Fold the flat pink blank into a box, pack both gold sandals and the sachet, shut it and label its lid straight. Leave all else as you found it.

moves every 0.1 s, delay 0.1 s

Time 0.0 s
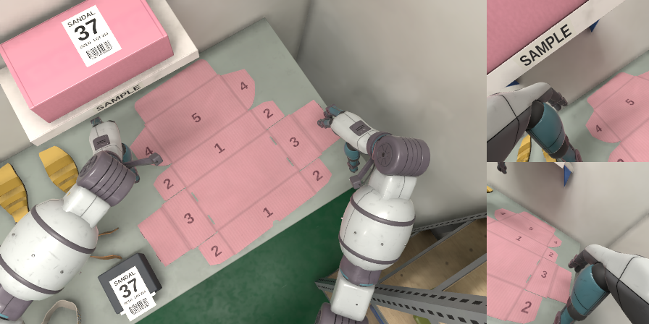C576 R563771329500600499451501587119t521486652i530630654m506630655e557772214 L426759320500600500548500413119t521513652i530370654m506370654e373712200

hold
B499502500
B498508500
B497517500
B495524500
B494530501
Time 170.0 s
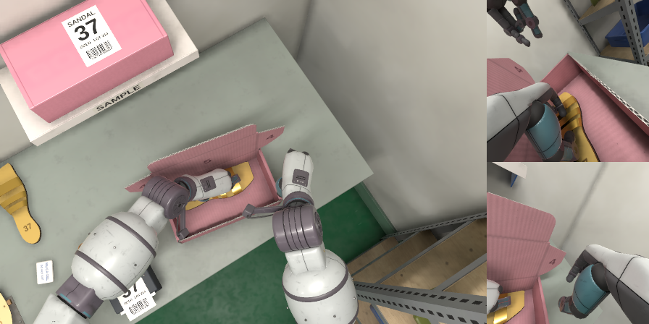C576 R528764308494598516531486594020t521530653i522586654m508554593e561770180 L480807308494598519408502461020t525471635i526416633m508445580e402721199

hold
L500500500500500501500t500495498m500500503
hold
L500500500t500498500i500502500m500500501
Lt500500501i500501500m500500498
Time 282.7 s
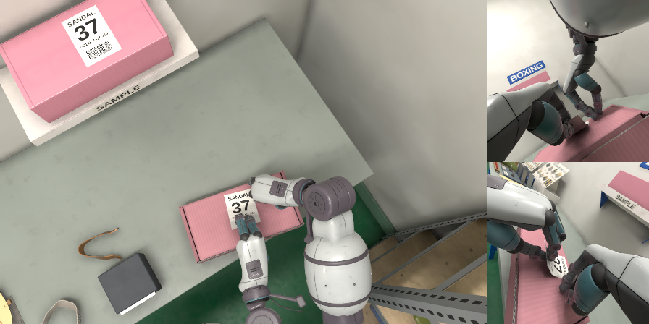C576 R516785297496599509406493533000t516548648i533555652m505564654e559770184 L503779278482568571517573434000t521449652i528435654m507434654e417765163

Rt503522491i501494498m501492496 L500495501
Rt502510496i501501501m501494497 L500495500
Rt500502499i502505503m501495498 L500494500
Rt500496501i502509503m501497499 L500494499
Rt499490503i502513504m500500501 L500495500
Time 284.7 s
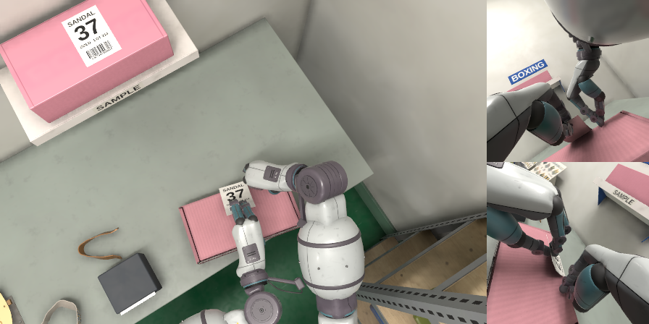C576 R513786306496599510406493533000t516556646i532553651m505564654e556768193 L499775287478568570520573435000t521449652i528435654m507434654e420762167

Rt500491502i503514504m499500500 L500500500
hold
hold
Rm501500500
Rt502504499i503507502m501498499
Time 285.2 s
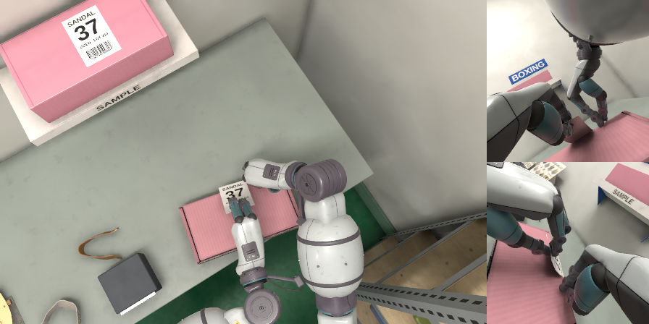C576 R513786308496599510406493533000t516548648i533555652m505565654e556768193 L499775288478568570521573435000t521449652i529435654m507434654e420761167

Rt503518493i502498499m501493496
Rt505529486i498487493m501489494
Rt504522490i501493497m501492496
Rt503512495i504498500m501494498
Rt503505498i506503501m501496498
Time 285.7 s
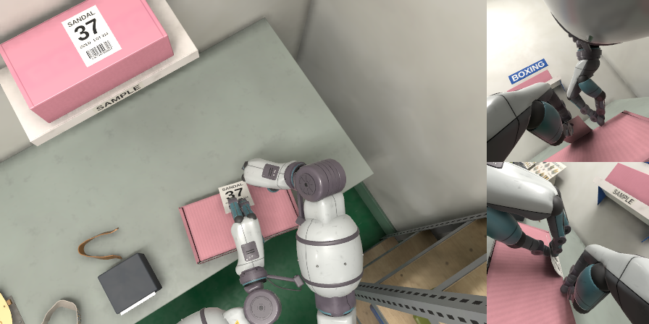C576 R512786308496599510406493533000t516556645i532553651m505564654e556768193 L499775288478568570521573435000t521449652i529435654m507434654e420761167

Rt501497500i503510503m500498499
Rt501491502i503514504m500500501
R501498501t501489503i504517505m500504501 L500497499502499501500
R502489501t500479504i505528507m499512501e499499503 L499491497507498503500
R503483501t501469503i502539505m500526501 L499487495510498503500
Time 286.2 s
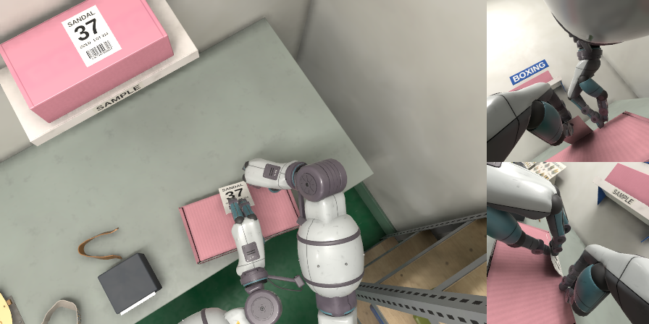C576 R513785308496599510406493533000t516549647i534558653m505565655e556768193 L499774288477567570521574436000t521449652i529435654m507434654e420762167

R503482499t502470502i499536501m501528500 L499488492511498503500
R503488498499499500500t502480501i500525499m501519499 L502493488510499503500
R504494496498499500500t502492501i498512498m501513499 L504497487508499503500e498502499
R504497496498499499500t501498501i497504497 L504502488505500502500e499501499
R504498496498499499500t501500501m500504500 L503506492503500501500
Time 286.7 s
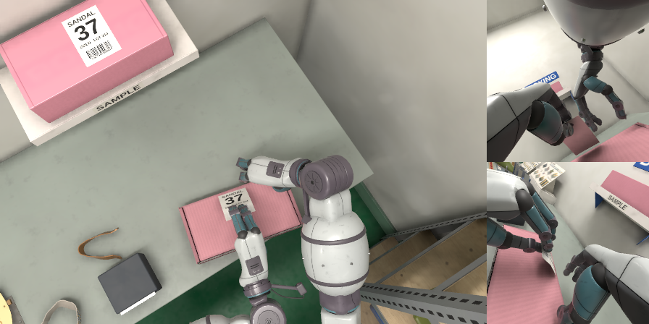C576 R514778307497600508406494532066t519514651i534601658m505599655e557766196 L499769283471552581517586451000t521449652i529435654m507434654e419762167

R503496496499498499500t501501501i498500498 L503509493
R503499494498498500500i499500500 L503511493
R504498495498499500500t501501501i499500500 L503511492
R505497496498499499500 L503510493
R504497495498498499500 L503511493499500500500
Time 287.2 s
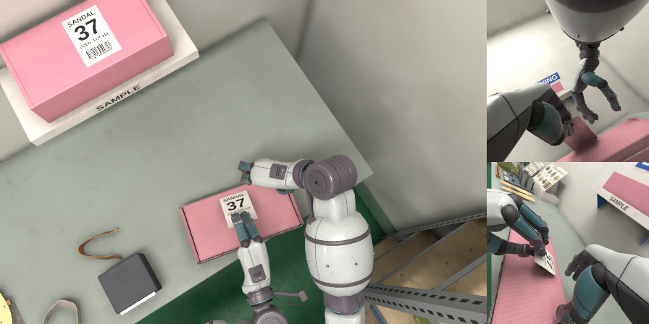C576 R516777304497600506405496530066t520515652i531601655m505601655e559765196 L501773279471550582517587453000t521449652i529435654m507434654e420764165

R503498495t501501501i499500500m500499500 L502511493498500500500
R503498496498499499500i499500499 L502512493
R504498495498499499500 L503511493498500499500
R504497495498499499500 L502508495
R504498495498499500500 L501504498
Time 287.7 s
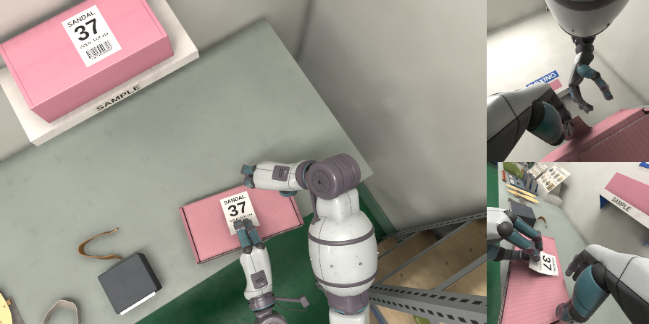C576 R518775302499600503404498528064t521516653i530600654m505600655e562764196 L502779276471552580517585451000t521449652i529435654m507434654e421766161

R504498496498498500500
R504498496
R503498497499499499500 Li499523489m499511495
hold
R500500499
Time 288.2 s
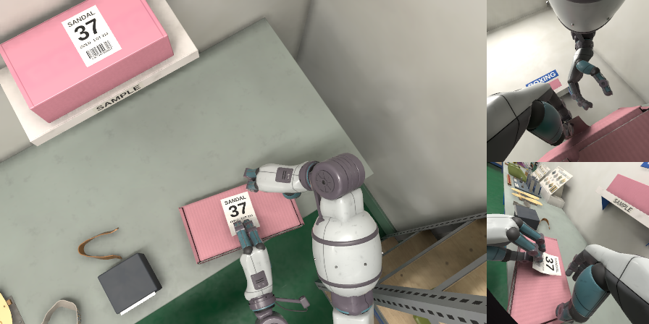C576 R520774300500600500403500526064t521516654i530600654m505600655e563763196 L502780275472553580518585450000t522449652i531435654m505434654e422766161

Li497520490m502510495
Lt502471486i497518492m502508496
Lt501477490i497513494m501506497
Lt500479491i496511495m501507496
L500499499m501508496
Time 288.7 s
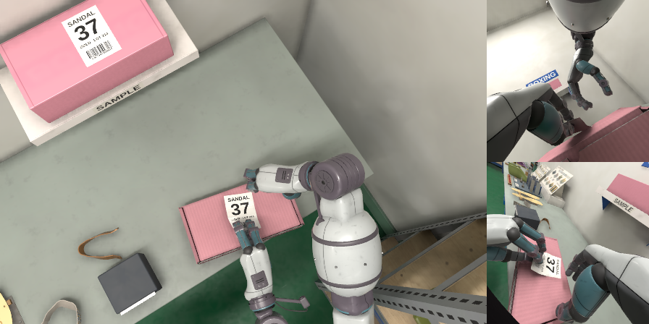C576 R520774299500600500403500526064t521516654i530600654m505600655e564763196 L502780275472553580518585450000t523448652i534436654m505433655e422766161

Li498514494
L500500499
hold
hold
L499498502497500499500
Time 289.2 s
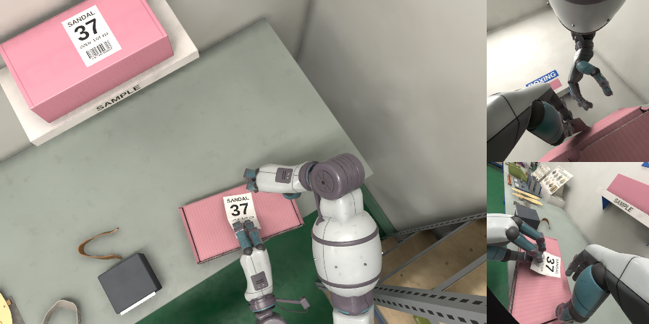C576 R520774299500600500403500526064t521516654i530600654m505600655e564763196 L502779275472553580518585450000t522448652i532435654m505433655e421766161

L498495505494500498500e498498504
L498492506493499498500
L498493505493499498500
L498493506493500498500
L499494505494500498500
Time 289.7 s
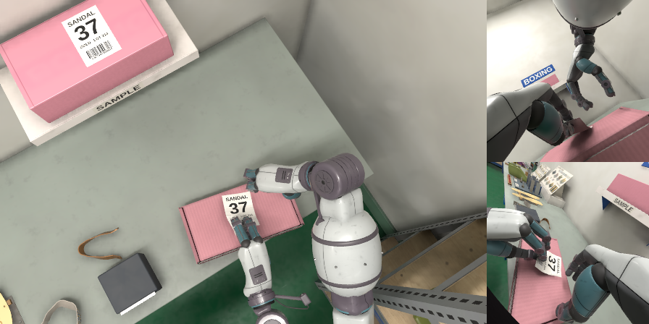C576 R520774299500600500403500526064t521516654i530600654m505600655e564763196 L501777277473561575521580443000t522448652i532435654m505432655e421766162

L499495503496500498500
hold
hold
hold
Lt500484494i498510496m501507497
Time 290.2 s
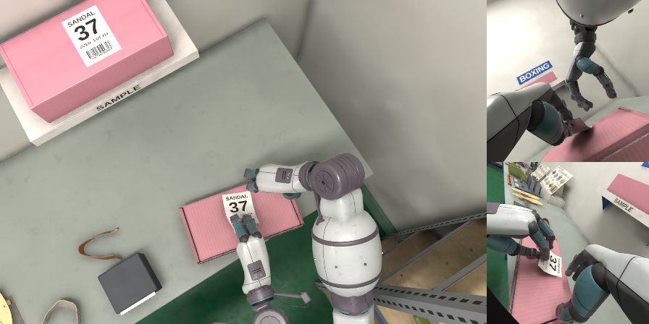C576 R520774299500600500403500526064t521516654i530600654m505600655e564763196 L501776278474566571522575438000t522448652i532435654m505432655e422765162

Lt500495498i499504499m500502499
L500500501t500501500i501500500m500499500
Li501499500
Lt500501500m500499500
Li500499500m500499500
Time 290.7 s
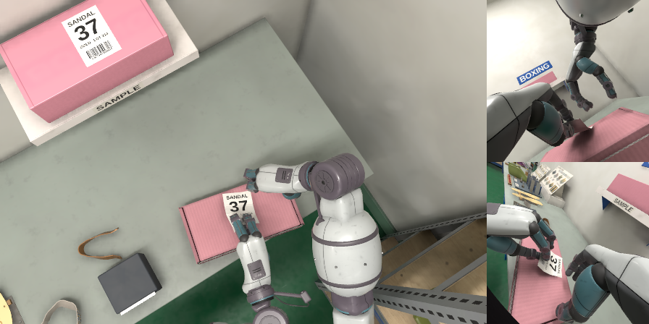C576 R520774299500600500403500526064t521516654i530600654m505600655e564763196 L501776278474566571522575438000t522450652i532434654m505431655e422765162

Lt500503500i500497500m500497500
Lt500507500i499493500m500493499
Lt499510501i499493500m501495500
Lt499510501i498495500
Lt499507501m501500500
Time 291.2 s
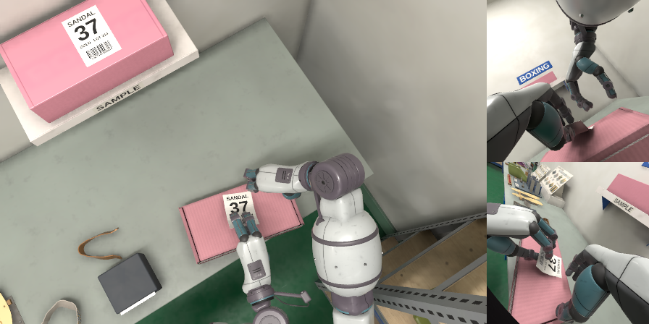C576 R520774299500600500403500526064t521516654i530600654m505600655e564763196 L501776278474566571522575438012t522458652i531427654m505425655e422765162

Lt500505501
hold
Lt500501500
Lt500499500
Lt500498500
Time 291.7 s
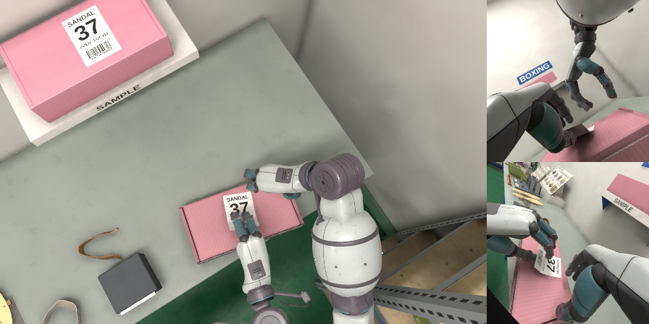C576 R520774299500600500403500526064t521516654i530600654m505600655e564763196 L501776278474566571522575438018t521464653i530426654m506425654e422765162

Lt500497500
Lt500497500
hold
Lt500498500
hold
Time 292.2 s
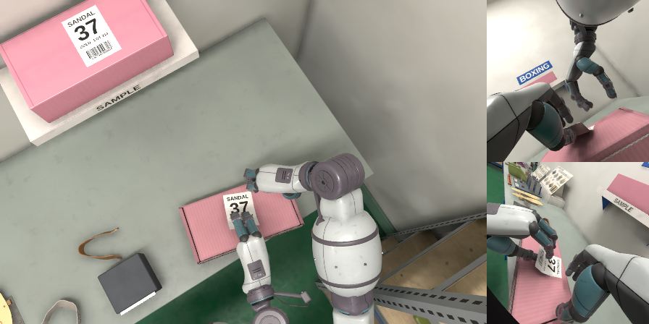C576 R520774299500600500403500526064t521516654i530600654m505600655e564763196 L501776278474566571522575438015t521461653i530426654m506425654e422765162

L501500500500499500500
L503501500501498500500
L505501500501497501500
L505501500501496501500
L506500500501497500500
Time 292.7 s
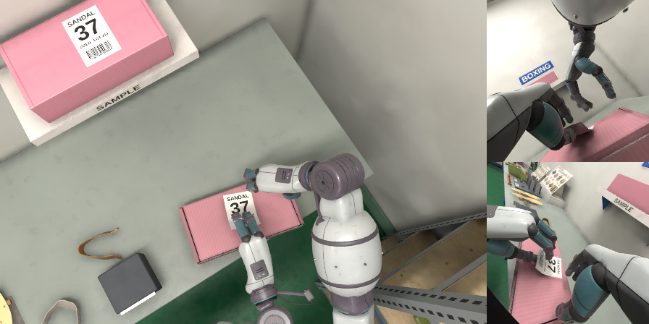C576 R520774299500600500403500526064t521516654i530600654m505600655e564763196 L502776278472565571523576439014t522460653i530426654m506425654e424765163

L505500500501497500500
L503500500
L502501500500499500500
hold
hold
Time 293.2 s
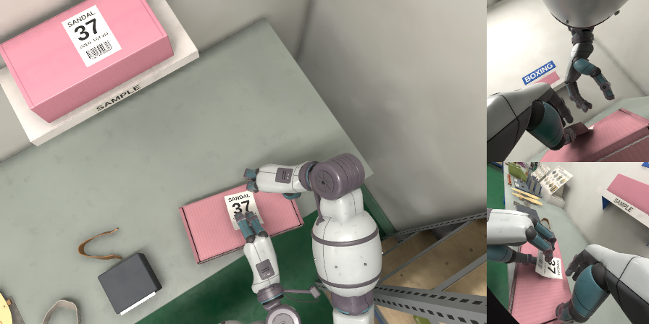C576 R520774299500600500403500526064t521516654i530600654m505600655e564763196 L504776278469564570526577441014t522460653i530426654m506425654e429764163

hold
L502501500501500501500
L503502499502501501500
L504503499503502501500
L504503499503502501500t499500499
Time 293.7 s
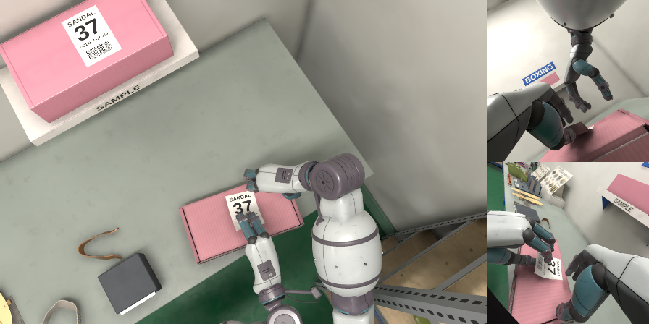C576 R520774299500600500403500526064t521516654i530600654m505600655e564763196 L505776278469563571525578442014t522460653i530426654m506425654e429764163

L504503499503502501500
L504503498503501501500
Lt500501500
hold
hold
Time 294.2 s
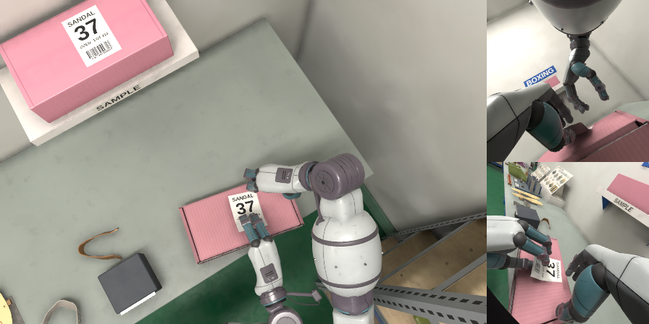C576 R520774299500600500403500526064t521516654i530601654m505600655e564763196 L506778278469559575522581446014t521460653i530426654m506425654e429765163

L497500499501499501500t500500501
L495500498501498501500
L494500498502497501500e500499502
L494499498502496501500t501500500
L494499498502496501500
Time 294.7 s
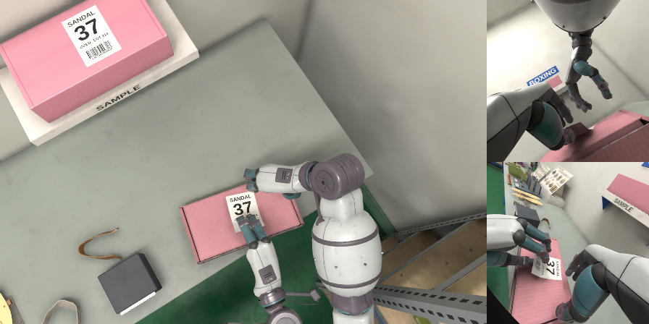C576 R520774299500600500403500526064t521516654i530600654m505600655e564763196 L504777277466556575523583448014t521460653i530426654m506425654e429765163

L494500498502496501500
L494500498502496501500
L495500498502496501500
L496500498
L498501499501498501500
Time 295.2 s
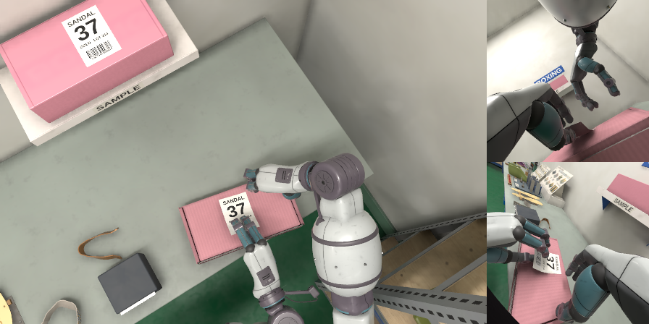C576 R520774299500600500403500526064t521516654i530600654m505600655e564763196 L501777276461554575525584453014t521460653i530426654m506425654e430765162

L501501500502498501500
L504501500
hold
hold
hold
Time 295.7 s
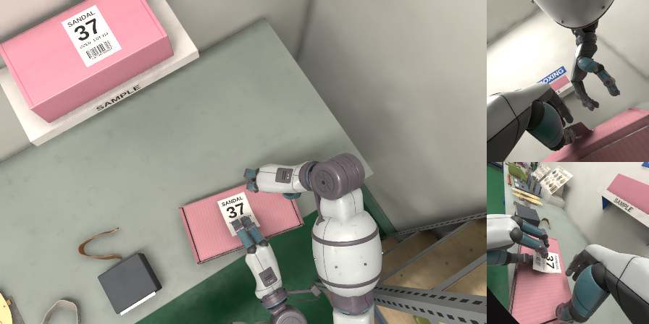C576 R520774299500600500403500526064t521516654i530601654m505600655e564763196 L502778276458552575525586455014t521460653i530426654m506425654e432764162

R491502495500495499500
R482505490501490498500
R478507489501487497500
R479507491500484497500e506492509
R481506495500481497500e513484515
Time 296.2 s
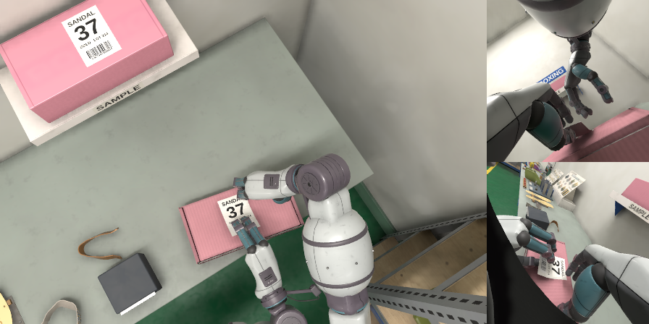C576 R513776296503600502401503511064t521516654i530601654m505600655e563763196 L502778276458552575525586455014t521460653i530426654m506425654e433764162

R485507497500480498500e511483518
R489509499500483499500e510484516 Lt500499500
R492511499499488499500e512485512
R496510500499494499500e509491506
R498510500500498500500
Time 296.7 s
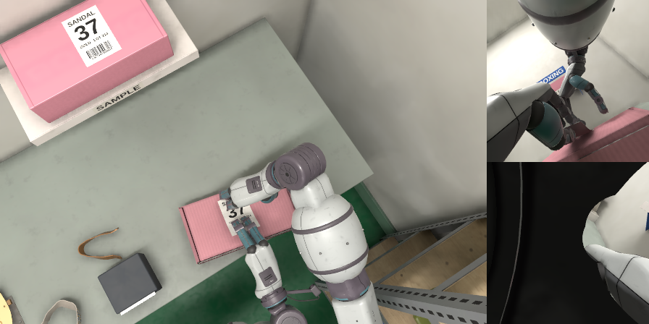C576 R507780295506600503402507484064t521516654i530601654m505600655e570755204 L502778276458552575525586455014t522460653i530426654m506425654e433764162

R499509500
R500506500 Lt499501500
R500505500
R500507500
R500508500
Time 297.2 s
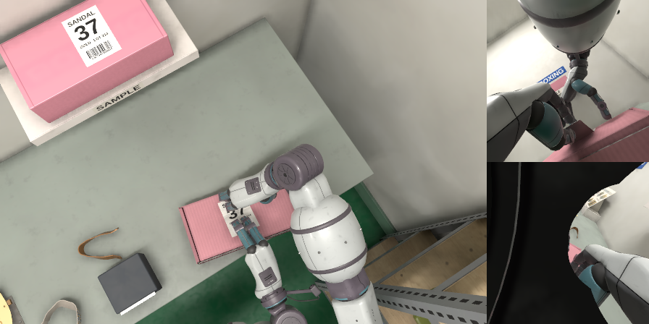C576 R507784295506600503402506482064t521516654i530600654m505600655e570754204 L502777276458552575525586455014t521460653i530426654m506425654e432765163

R501510500
R501510500i500501501
Lt500499499
hold
Ri500502502
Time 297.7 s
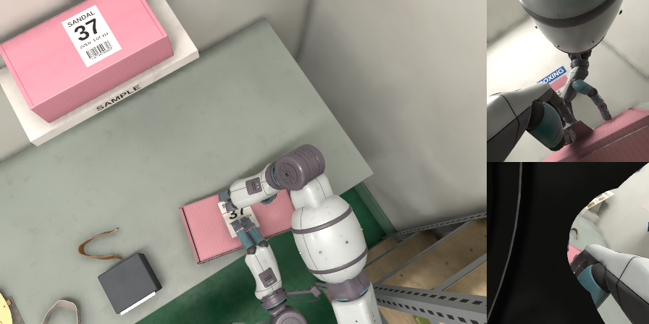C576 R507784294504600502402504482063t521516654i530599654m505600655e570755203 L502778275458552575525586455015t521460653i530426654m506425654e433765162

Ri500503502
L499499501500502500500
L498499500500504500500
Ri500504501 L497499500500505500500
Ri500504500 L497500500500505501500
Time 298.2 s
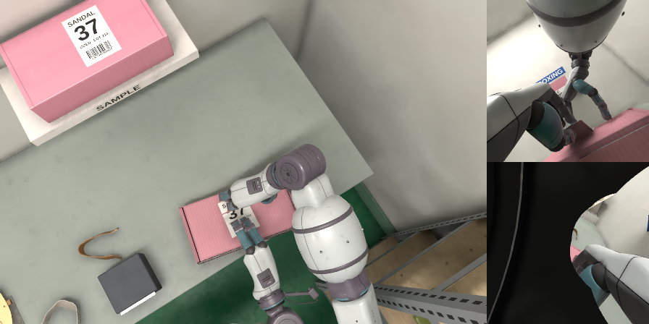C576 R507784294503600502402504482063t521516654i530599655m505600655e570755204 L501778275461552576524586454015t522460653i530426654m506425654e430765162

Lt498499500
Ri500505500
Lt497499500
Ri500505500
Lt500499500
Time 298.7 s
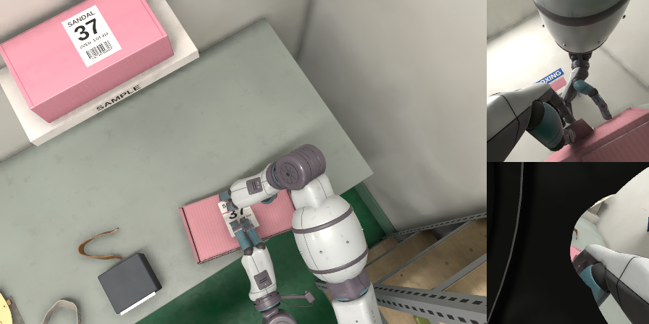C576 R507784294504600502402504482064t521516654i530599655m505600655e570755203 L501777275463551578521586453013t521459653i530426654m506425654e427766162

hold
L500500503
Ri500505501
L500501503
hold
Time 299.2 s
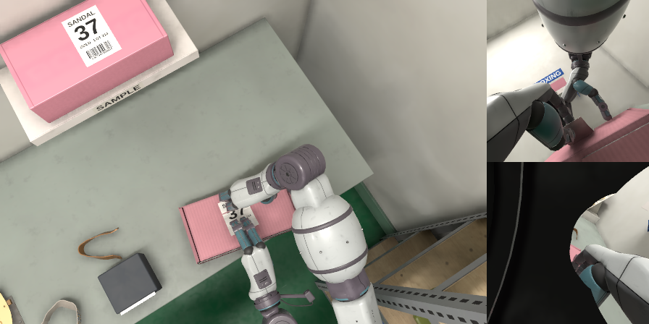C576 R507784294504600502402504482064t521516654i530599654m505600655e570755204 L501777275463551578521586453013t521458653i530426654m506425654e427765162

Ri500506501
hold
L500501502499501499500
L501503503496502498500
L501504504494502497500
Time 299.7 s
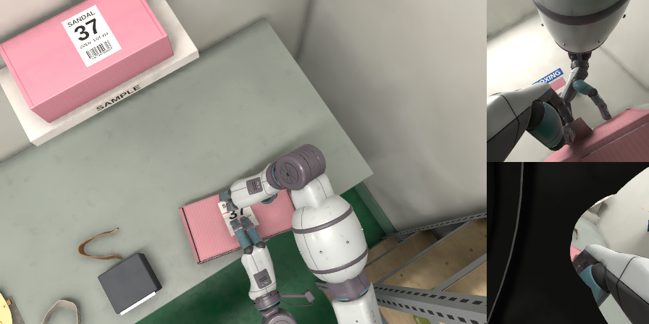C576 R507784294504600502402504482064t521516654i530600655m505600655e570755204 L501778276464552577522585452013t521458653i530426654m506425654e426765162

L501504504493502497500
L501503504495502498500
hold
hold
Ri500507501
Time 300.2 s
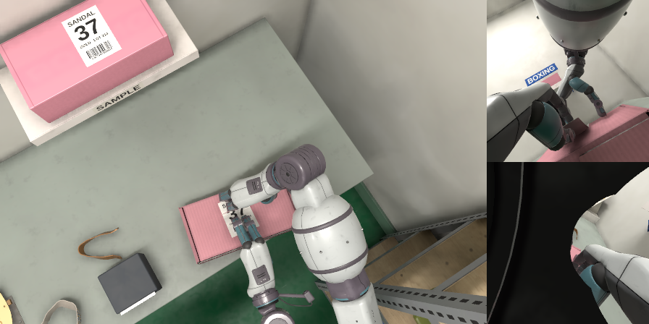C576 R507784294504600502402504482064t521516654i530600655m505600655e570755204 L502779276468560574523580445013t521458653i530426654m506425654e426766161

hold
Lt501498500i500502500m500503500
Lt501497500i500504500m500505500
Ri500507500 Lt500497500m500505500
Lt500497500i500504500m500505500
